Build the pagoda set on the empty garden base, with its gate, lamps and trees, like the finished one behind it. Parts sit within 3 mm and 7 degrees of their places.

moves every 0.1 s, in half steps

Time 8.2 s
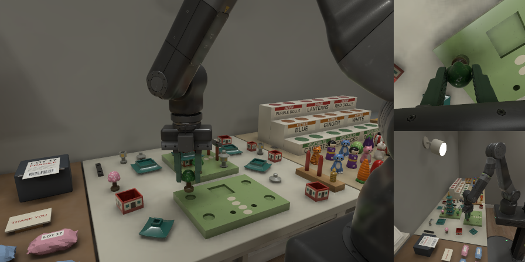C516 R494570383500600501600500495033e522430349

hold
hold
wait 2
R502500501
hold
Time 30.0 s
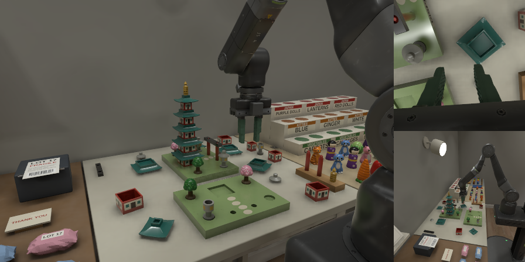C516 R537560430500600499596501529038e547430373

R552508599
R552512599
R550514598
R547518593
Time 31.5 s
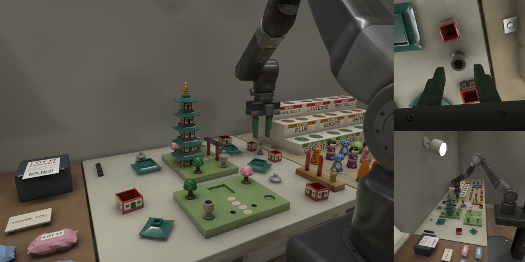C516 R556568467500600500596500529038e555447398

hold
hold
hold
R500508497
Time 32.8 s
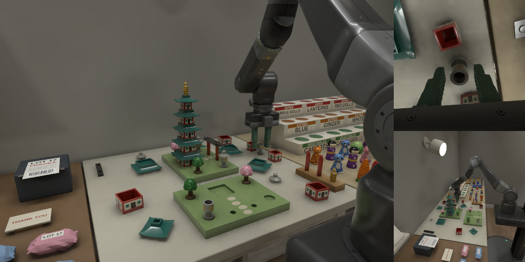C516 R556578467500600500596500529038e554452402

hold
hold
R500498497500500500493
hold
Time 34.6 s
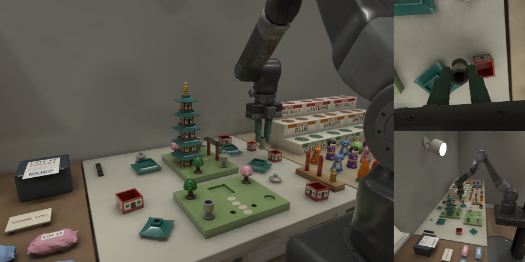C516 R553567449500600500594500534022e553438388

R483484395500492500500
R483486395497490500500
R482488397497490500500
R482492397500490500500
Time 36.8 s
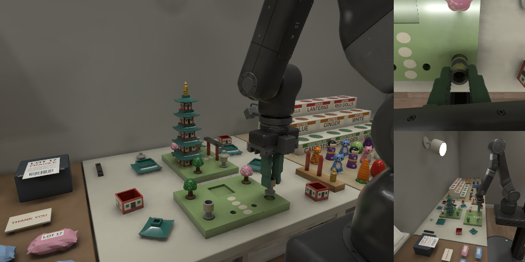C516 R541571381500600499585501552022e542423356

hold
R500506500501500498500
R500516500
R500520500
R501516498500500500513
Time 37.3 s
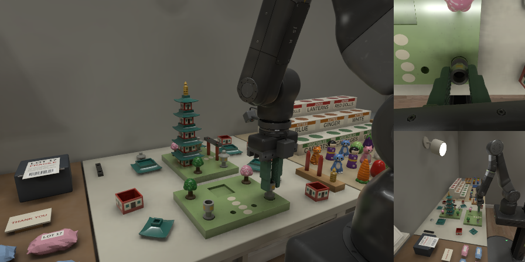C516 R541574381500600500585500552022e539425359

R501508498
hold
hold
hold
hold
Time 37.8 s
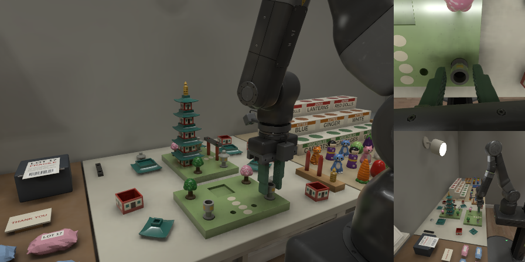C516 R541575381500600500585500552035e538426360

R501484498
R498470499500500500493
R487466497
R469472494
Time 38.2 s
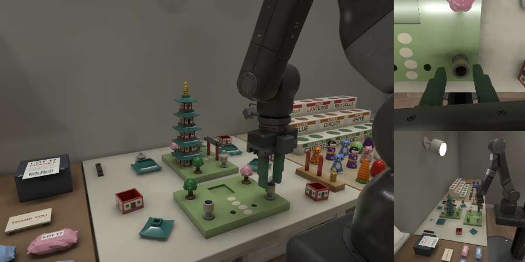C516 R540570381500600500585500552035e542423354

R442476493
R418478491
R401482496
R396484502499502502500
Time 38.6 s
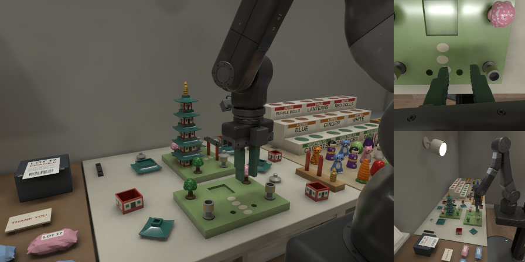C516 R524565380501600500585499552028e539421347

R396486510
R396488515500502500497
R397490524500502500497
R398492529
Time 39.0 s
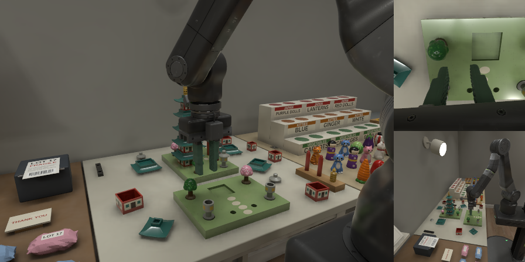C516 R501563383501600500586499551028e530425346

R402494537500502503500
R406496545
R410498553502502501500
R415500560500504500500
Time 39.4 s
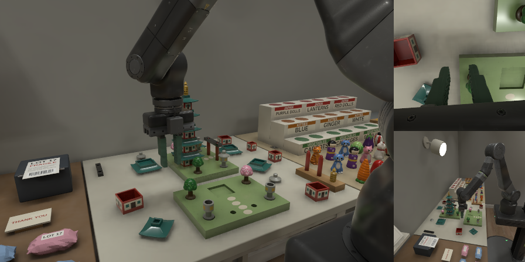C516 R482562391500600500586500550025e520431351

R421502568
R426504574
R433504579500502503500
R439506584
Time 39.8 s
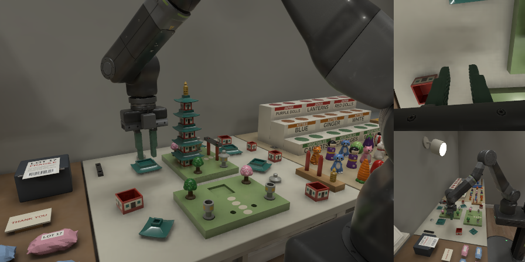C516 R463563408501600500588500548025e510441360

R447508590502502501500
R453510593
R462510597502502501500
R468512599
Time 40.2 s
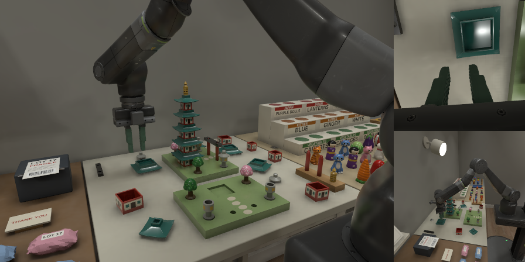C516 R452565429500600500588500547025e503455371

R475514600
R479516601502502501500
R487516597
R493518589
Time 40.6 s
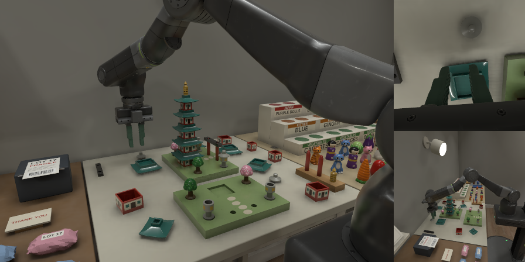C516 R448569450500600500589500546025e500472384

R498516567
R501514544500502500500
R502506520
hold
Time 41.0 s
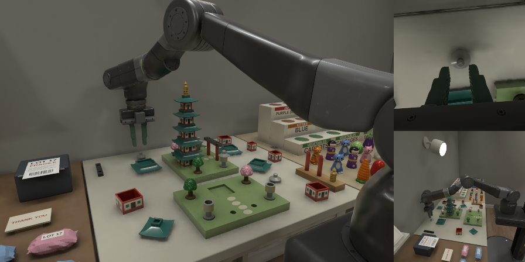C516 R447572461500600500589500545025e499483390

hold
hold
hold
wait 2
R504496498
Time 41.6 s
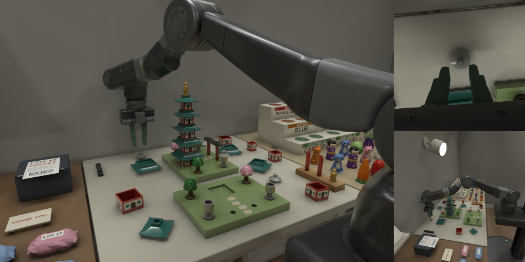C516 R447572461500600500589500545025e499483390

hold
hold
hold
R503514500
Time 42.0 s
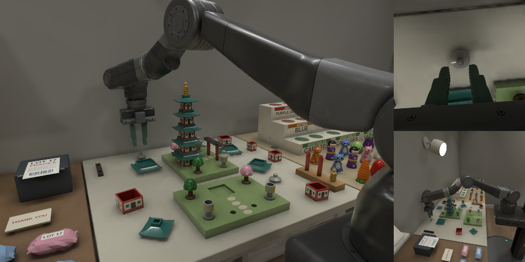C516 R447572461500600500589500545025e499482390

R503532500
R503542500
R503538500
R503520500500500503500
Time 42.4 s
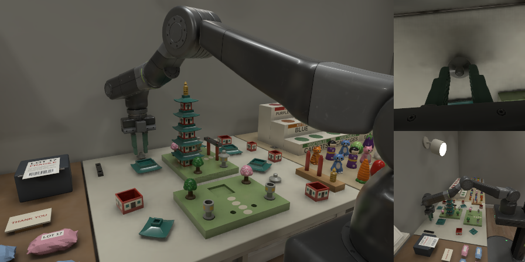C516 R447581461500600500589500545025e498487391

hold
hold
R501498498500500500493
hold
hold
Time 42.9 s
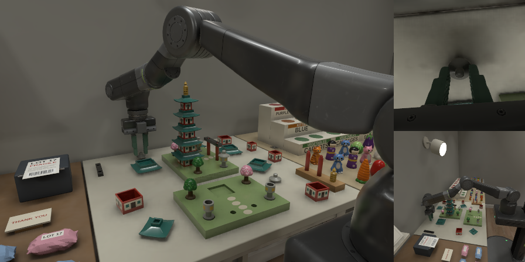C516 R447581461499600500589501545019e498487391

R503498500500500500493
hold
R503498500500500500495
hold
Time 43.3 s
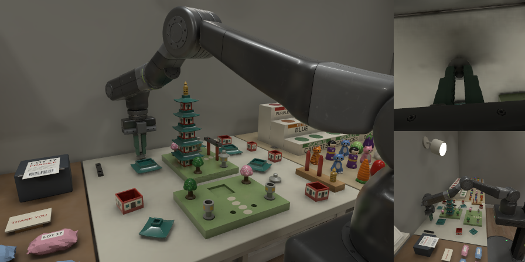C516 R447581461500600500589500545011e498487391

hold
hold
R501498498500500500496
R501498498500500500504
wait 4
R502482494
R505466484
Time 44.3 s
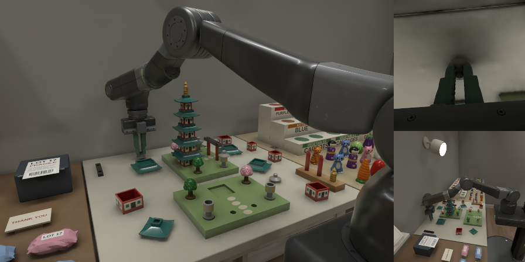C516 R447580461500600500589500545011e498486391

R512454459
R520452432
R528456413
R535464403
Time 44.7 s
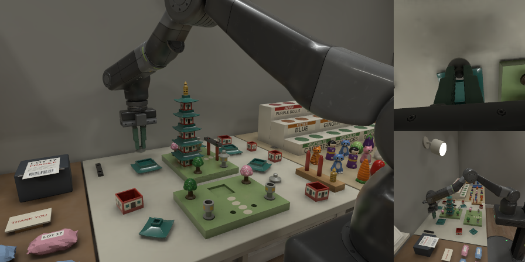C516 R451571448499600500589500545011e501468383

R540472401
R542474401
R545478401
R547480402
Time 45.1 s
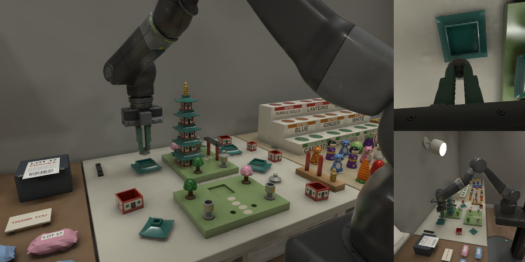C516 R458566429499600500589500545011e507450370

R550482404
R551484406
R556484406
R559486406
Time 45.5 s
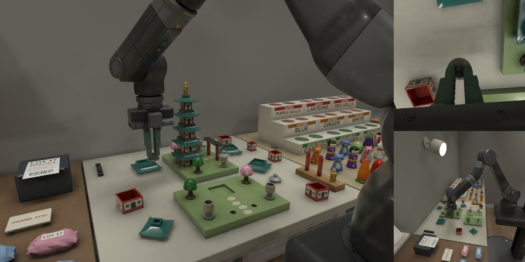C516 R470562406499600500589500545011e515437358

R562486409
R562488411
R564490413
R566492412
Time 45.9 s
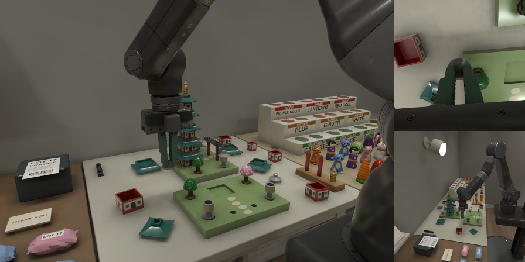C516 R481560389499600500589500545011e524428347

R571496413
R571500416
R569506425
R565514434
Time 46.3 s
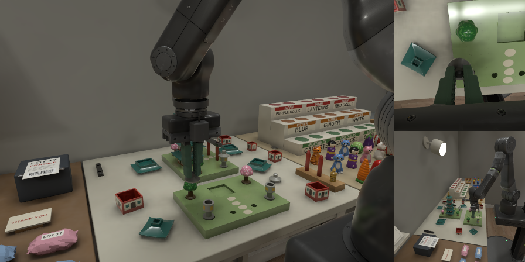C516 R498560369500600500589500545011e533422337

R547522456
R527526475
R512518491
hold
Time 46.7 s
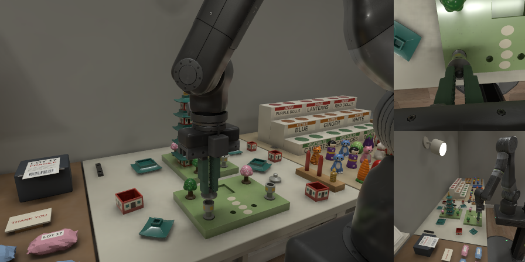C516 R505565363500600500589500545011e532422336

hold
R500498500
hold
hold
R500500500
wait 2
R502500501
hold
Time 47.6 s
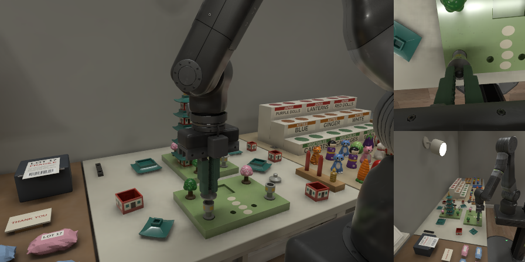C516 R504565363500600500589500545011e531422336

hold
R501506498
R501514498
R502518501
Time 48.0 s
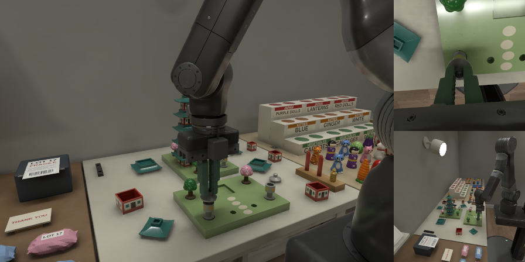C516 R504566363500600500589500545011e530423336

R502516501502500501513
hold
hold
hold
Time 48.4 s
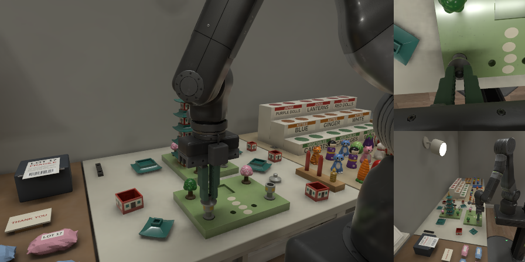C516 R504568363499600501589500545016e527424337

hold
hold
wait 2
R502486501
R503474502500500500503
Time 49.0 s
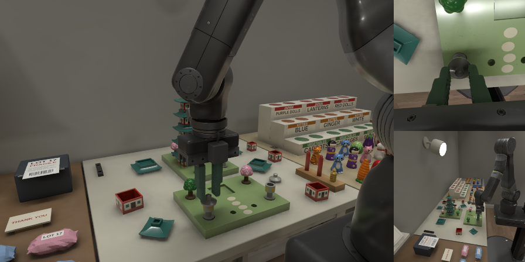C516 R504567363499600501589500545024e529423337

R516466512
R532468528
R550472550
R563478565
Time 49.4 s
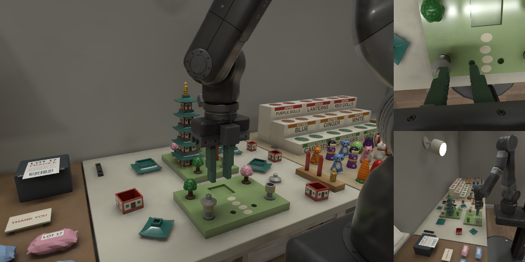C516 R510561369499600500589501545027e538420337

R571486571
R573494573
R574502574
R574508574500500497500
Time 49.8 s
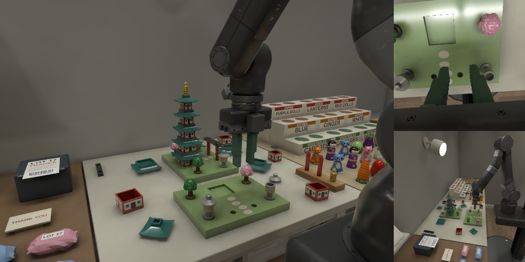C516 R527560386499600500589501545027e545419345

R573514573
R573518573
R571524571
R570528570
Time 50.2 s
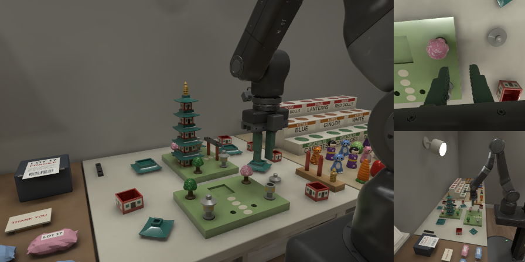C516 R541563400499600499589501545027e548422358

R565534564
R558536556
R542532541
R524526524
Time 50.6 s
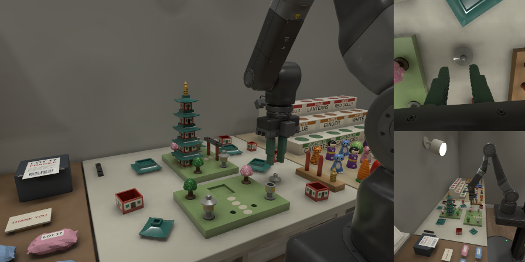C516 R552570412499600499589501545027e551428372

R510514510
R503504502
hold
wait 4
R500498497
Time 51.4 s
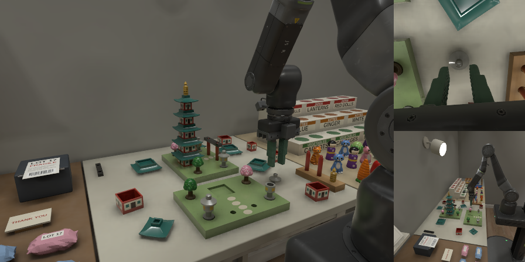C516 R554572413500600500589500545027e551429374

hold
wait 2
R500516497
R501534496
R501542498
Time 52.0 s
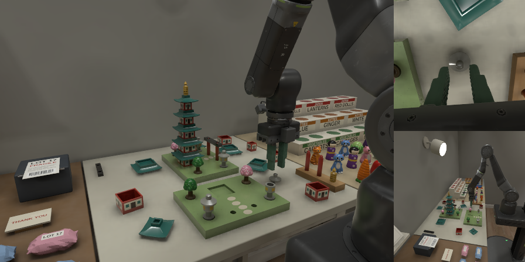C516 R554576413500600500589500545027e550432377

R501536498
R501522498
hold
hold
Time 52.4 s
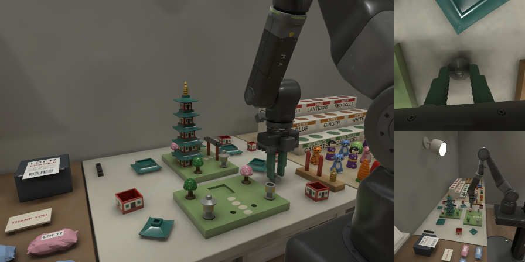C516 R554581413500600500589500545027e548435382

R500498497500500500493
hold
hold
hold
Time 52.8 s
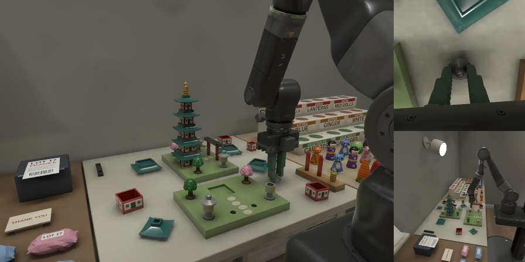C516 R554581413500600500589500545020e548435382

R500498500500500500493
hold
R501500498500500500495
hold
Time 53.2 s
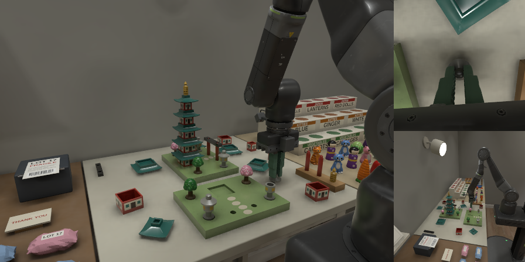C516 R554581413500600500589500545011e548435382

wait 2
R500482497500500500496
R497462490500500500504
R489444469
R478436444
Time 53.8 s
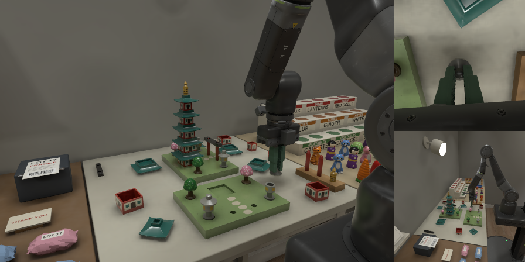C516 R553574410500600500589500545011e550430375

R468444421
R463460408
R461474403
R465484409
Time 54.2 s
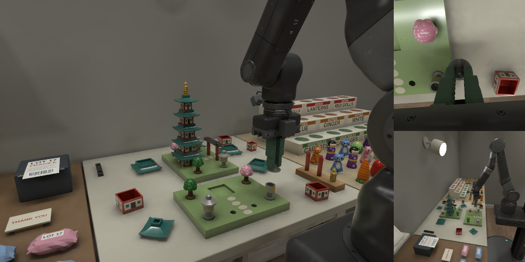C516 R546565395500600500589500545011e550421355

R473496431
R483506454
R492506478
R498502493500500500500
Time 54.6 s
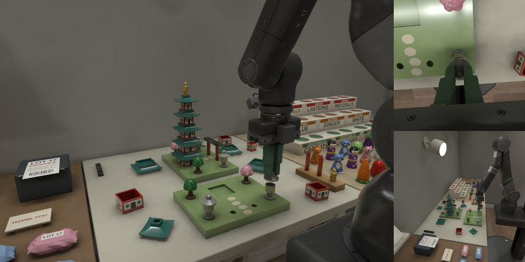C516 R541565381500600500589500545011e547420349

hold
hold
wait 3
R502502501
hold
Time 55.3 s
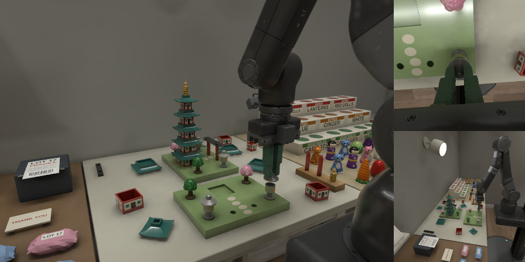C516 R541565381500600500589500545011e547420349

hold
hold
R500506500
R500514500
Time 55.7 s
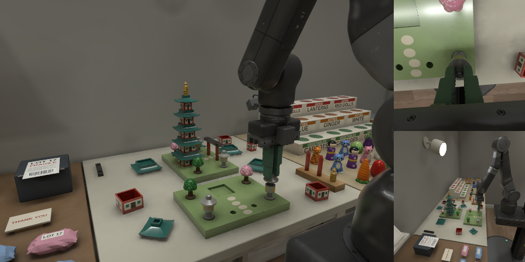C516 R541566382500600500589500545011e547420350

R500518500
R501514498500500500513
R501508498
hold
